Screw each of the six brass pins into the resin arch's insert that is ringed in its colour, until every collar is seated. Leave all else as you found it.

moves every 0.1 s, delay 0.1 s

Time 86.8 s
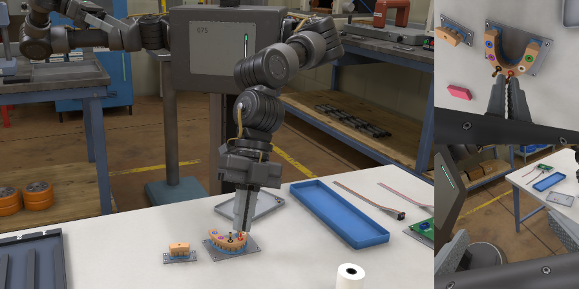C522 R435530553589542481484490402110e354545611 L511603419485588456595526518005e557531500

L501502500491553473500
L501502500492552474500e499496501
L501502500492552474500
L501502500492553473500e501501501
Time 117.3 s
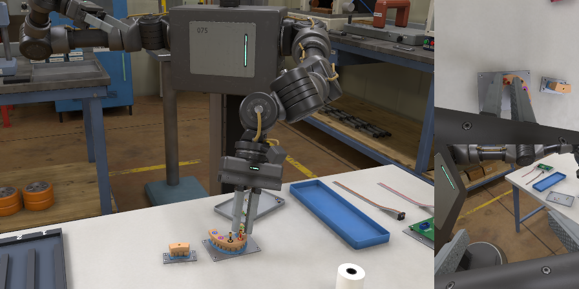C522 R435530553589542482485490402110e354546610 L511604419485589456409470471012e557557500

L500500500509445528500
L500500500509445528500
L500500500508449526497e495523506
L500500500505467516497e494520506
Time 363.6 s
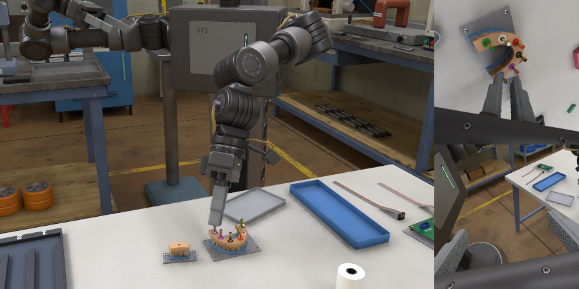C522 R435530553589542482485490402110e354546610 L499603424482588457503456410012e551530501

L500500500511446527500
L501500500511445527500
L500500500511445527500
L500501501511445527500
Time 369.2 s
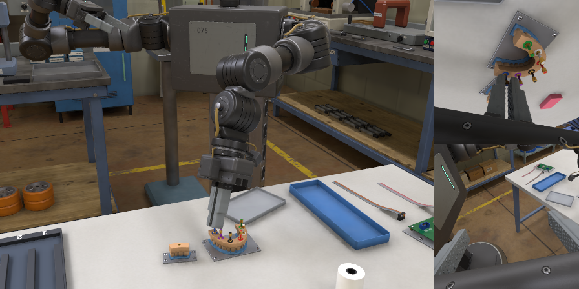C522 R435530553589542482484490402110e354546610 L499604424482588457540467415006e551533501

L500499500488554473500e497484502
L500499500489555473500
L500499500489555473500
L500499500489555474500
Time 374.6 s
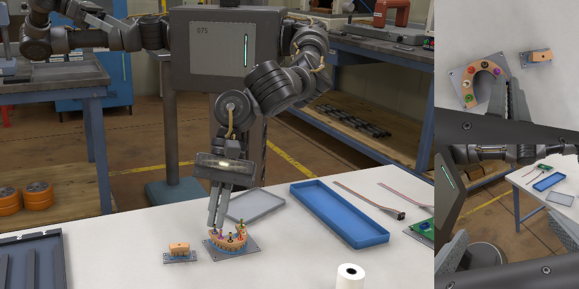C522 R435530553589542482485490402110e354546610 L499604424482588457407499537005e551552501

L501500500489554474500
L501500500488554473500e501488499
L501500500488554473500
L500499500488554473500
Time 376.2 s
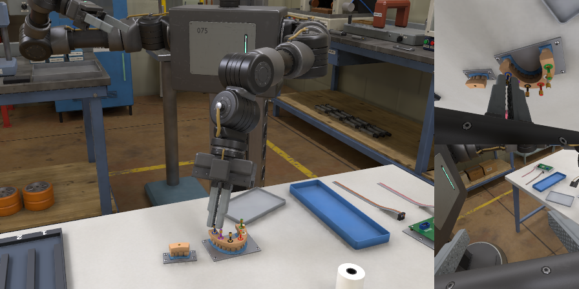C522 R435530553589542482485490402110e354546610 L499604424482588457588496453005e551536500

L501500500489554473500
L501500500489554473500
L500499500488554473500
L500499500488554474500
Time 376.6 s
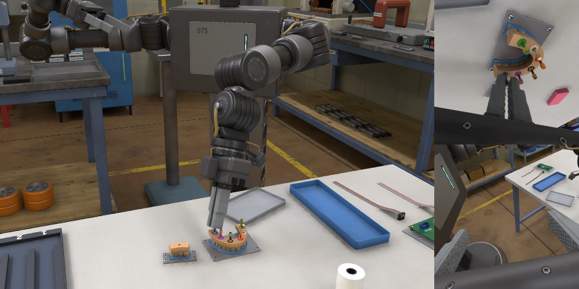C522 R435530553589542482484490402110e354546610 L499604424482589457538466414006e551533501

L500499500489553474500
L500499500489554474500
L500499500489554473500
L500499500488554473500
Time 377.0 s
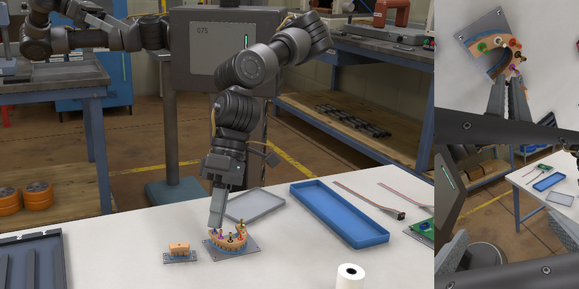C522 R435530553589542482485490402110e354546610 L499604424482588457451454426007e550527502

L500499500489551475506
L501499500493535483500
L500499500497516492500
L500500500499504498500
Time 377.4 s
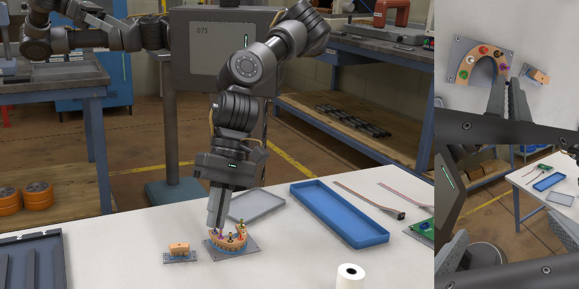C522 R435530553589542482485490402110e354546610 L499604424482588457409468472012e548523503

hold
hold
hold
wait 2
L500488500
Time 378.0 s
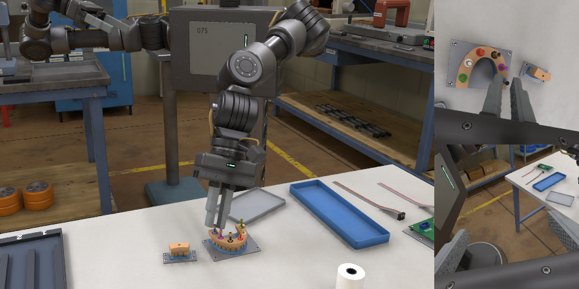C522 R435530553589542482484490402110e354546610 L499604424482588457409469474012e548523503

L500478500500497502500
L500478500504480510500
L500489501508461520500
L500497500511448526500
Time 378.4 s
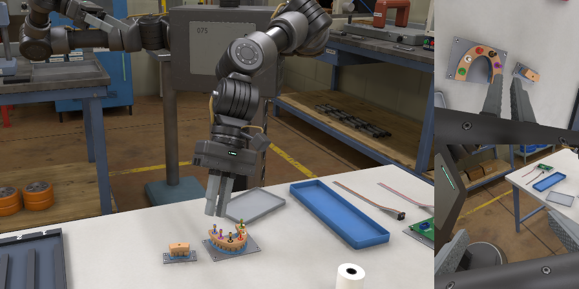C522 R435530554589542481485489402110e354546610 L499597424482588457422460451012e549520503

L501499499511445527500
L501498500512445527500
L500496502511448526500
L502489506509461521500
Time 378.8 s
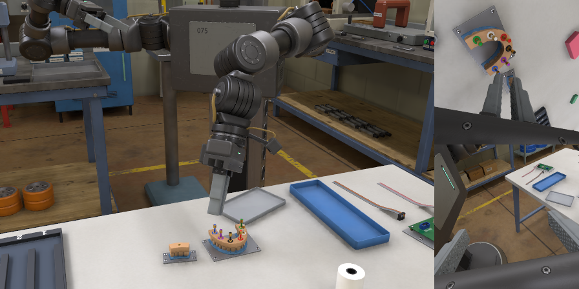C522 R435530553589542482485490402110e354546610 L499597424481588457492455411012e551525502

L506482513506475516500
L511480525505485512500
L516484537505488511500
L519491547505489511500e559490500
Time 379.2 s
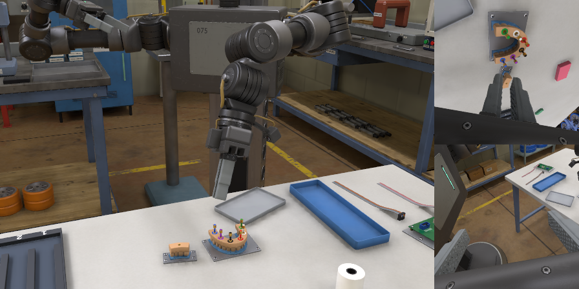C522 R435530553589542482485490402110e354546610 L503590433477588458525463410012e566521500

L520496551505489511500
L521502554505489511500
L522507554506488511500
L521511554507488511500
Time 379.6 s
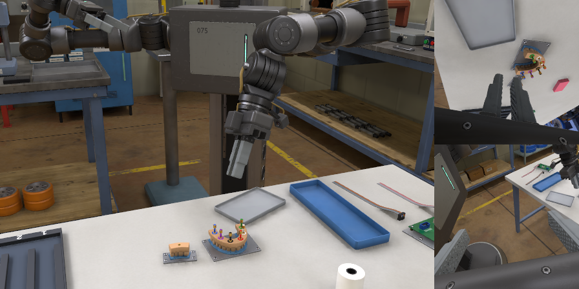C522 R435530553589542482485490402110e354546610 L510590450471586458541472413012e583520501

L521515553507489511500
L519518549507489511500
L517521544507489511500
L512524534508489511500e526517507
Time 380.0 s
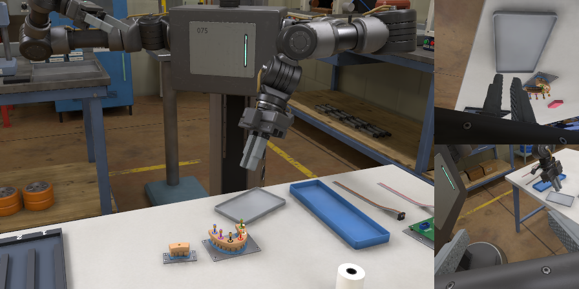C522 R435530553589542482485490402110e354546610 L518596471464584461560488420012e603527505

L508524523508490510500
L503517512506493506500
L501508505
hold
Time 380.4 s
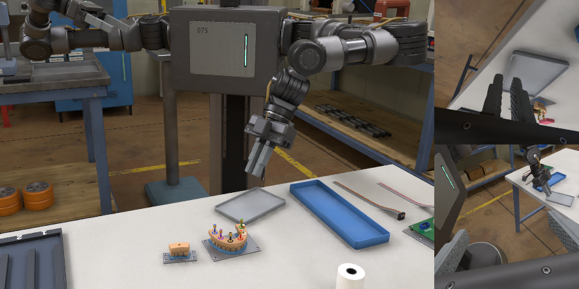C522 R435530553589542482485490402110e354546610 L520602477460584463568500426012e608532506

hold
hold
L500506498
L499512497
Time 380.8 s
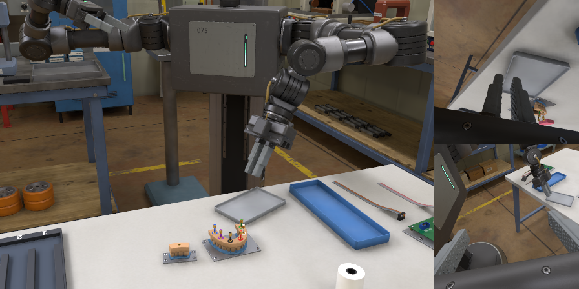C522 R435530553589542482485490402110e354546610 L520603477460584463568500426012e608532506

L499516497
L499516499
L500513500
L500510500
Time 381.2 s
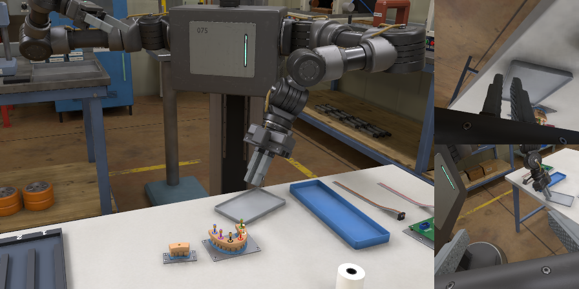C522 R435530553589542482484490402110e354546610 L520609476460584463568500426012e608536505

L500507500
L500505500
hold
hold
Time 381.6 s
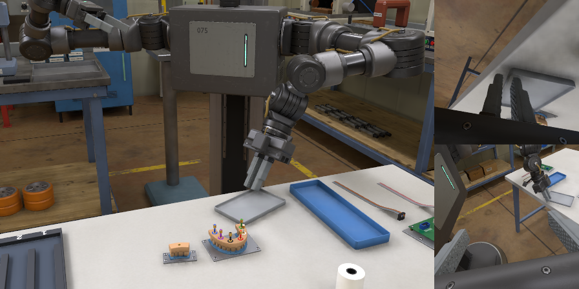C522 R435530553589542482484490402110e354546610 L520611476460584463568500426012e608538505

L500500500499500500497
hold
hold
L500500500500500500497
hold
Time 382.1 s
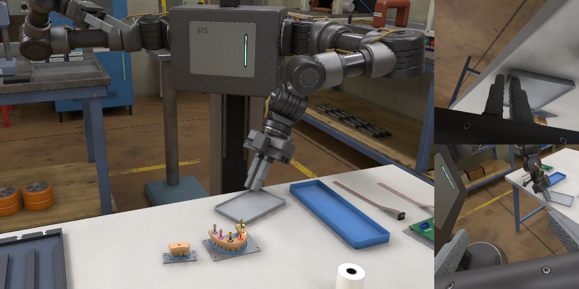C522 R435530553589542482484490402110e354546610 L520611476460584463568499426009e608538505

L500500500500500500497
hold
hold
L500500500500500500505
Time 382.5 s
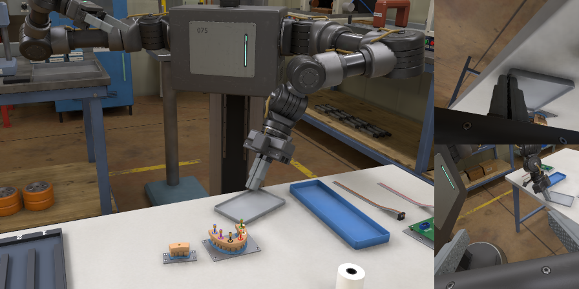C522 R435530553589542482485490402110e354546610 L520611476460584463568499426002e608538505

hold
hold
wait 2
L498500499500501500500
L496500498
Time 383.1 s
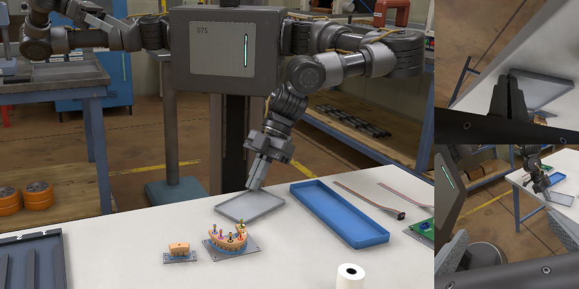C522 R435530553589542482485490402110e354546610 L520611476460584463567499426002e608538505

L491500496500503500500
L486500494500505500500
L480500490500507500500
L476500488500508500500
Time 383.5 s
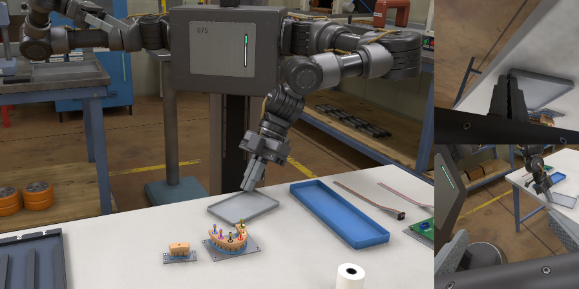C522 R435530553589542482484490402110e354546610 L516611474458584465564499423002e605538504

L472500485500509500500
L469499483500509500500
L469499481500510500500
L469499480500510501500
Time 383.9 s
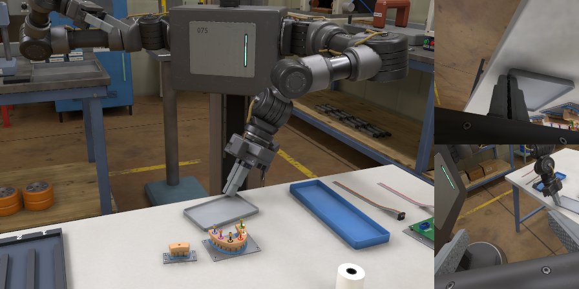C522 R435530553589542481484490402110e354546610 L505611468455584470554500416002e597539502

L469500480500510501500
L469500479499510501500
L469499478499510500500
L470499477499510500500
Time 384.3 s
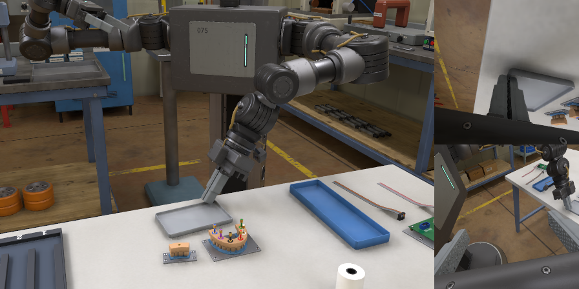C522 R435530553589542481484490402110e354546610 L493611461451584477542500409002e585540499

L472499477499509500500
L475499479500508500500
L479499482500507500500
L483499485499505500500
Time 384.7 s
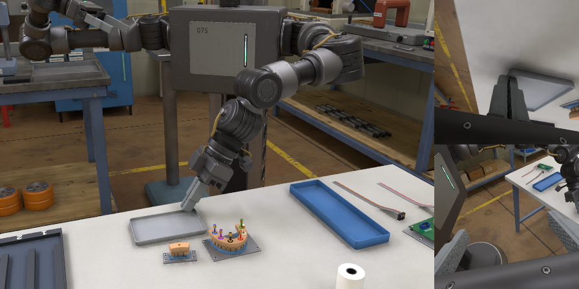C522 R435530553589542482484490402110e354546610 L482611452448584484531500405002e570540498

L488500490499504500500
L493500494
L497499497
L500499498500500501511
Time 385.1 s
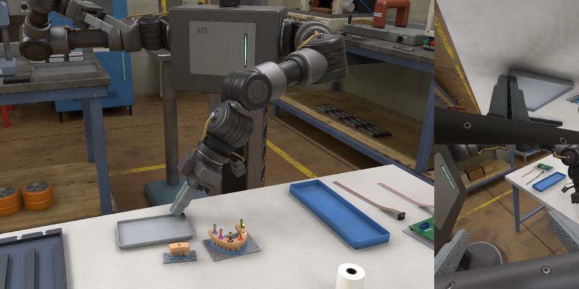C522 R435530553589542482485490402110e354546610 L478611448448584486526500403002e561540499

L500499500
hold
hold
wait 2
L500493500
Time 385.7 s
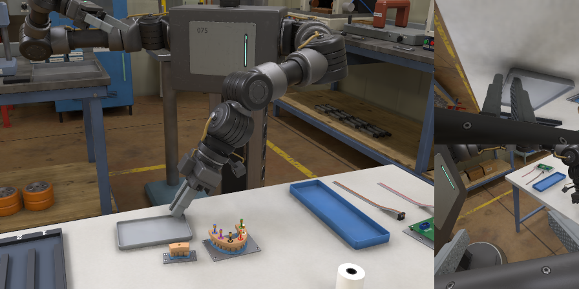C522 R435530553589542482485490402110e354546610 L478611448447584486526500403013e561540499

L501484500500499499525
L502476503500496499500
L505473508501492498540
L509470514501489498540
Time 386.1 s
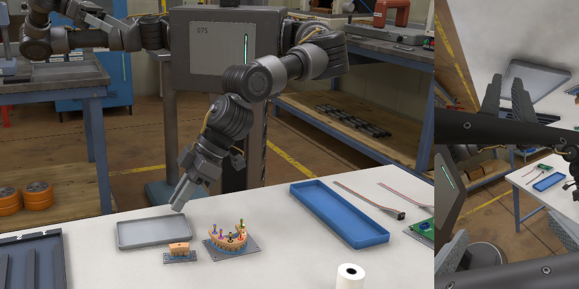C522 R435530553589542482484490402110e354546610 L478606449448584485528500404023e562537499

L514467521501489498540e522475501
L518466529501489498536e529472503
L521465533501489498540e529474504
L521468534501489498530e526477505
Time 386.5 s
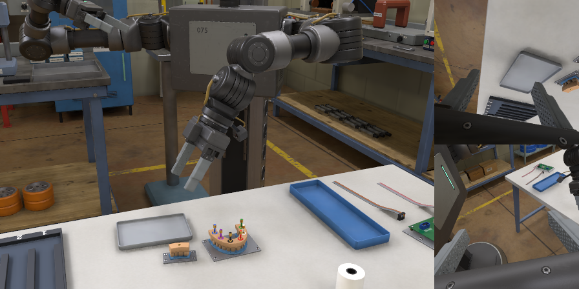C522 R435530553589542482485490402110e354546610 L484592458453585478543500410088e573525499

L521471532501488499500
L518477527501488499500
L514481522501489499500
L507488513500493499500
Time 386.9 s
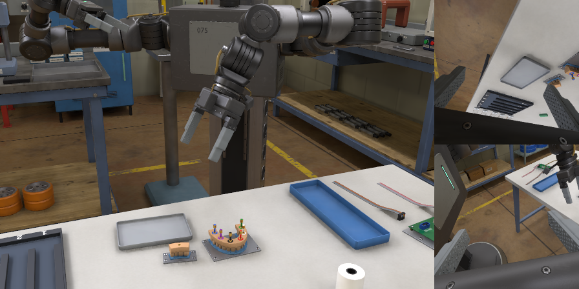C522 R435530553589542482485490402110e354546610 L491581469458586471557500418110e580518501

hold
hold
hold
L501500500
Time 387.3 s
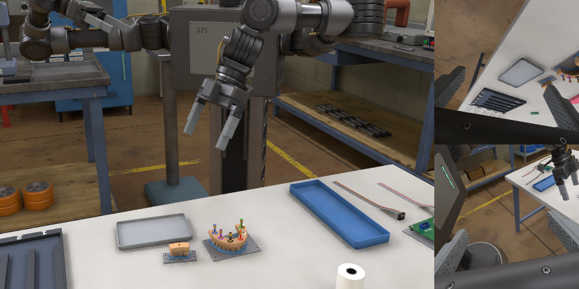C522 R435530553589542482485490402110e354546610 L493579471460586469561499420110e580517502

hold
hold
hold
hold
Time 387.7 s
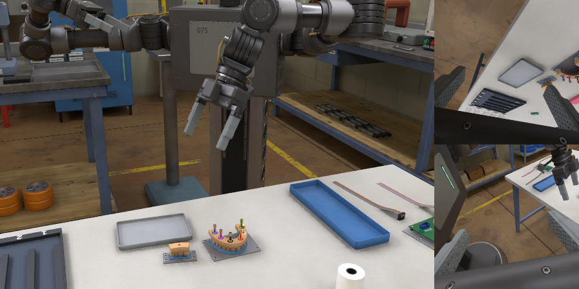C522 R435530553589542482485490402110e354546610 L493579471460586469560499420110e580517502

hold
hold
hold
hold
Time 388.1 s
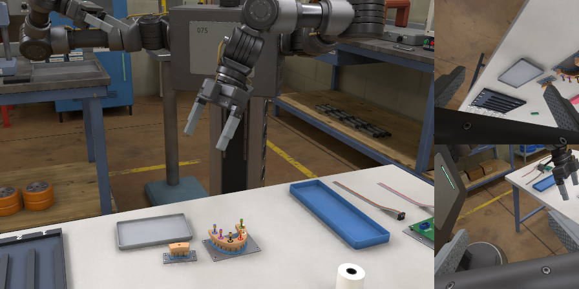C522 R435530553589542482485490402110e354546610 L493579471460586469560499420110e580517502

hold
hold
hold
hold
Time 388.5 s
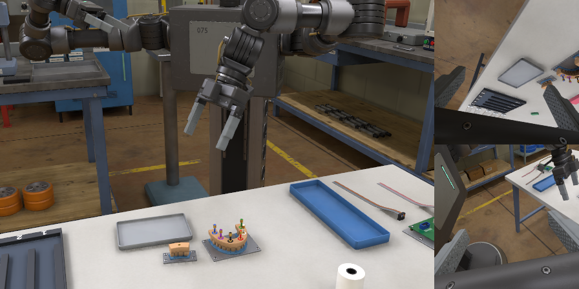C522 R435530553589542482485490402110e354546610 L493579471460586469560499420110e580517502

done
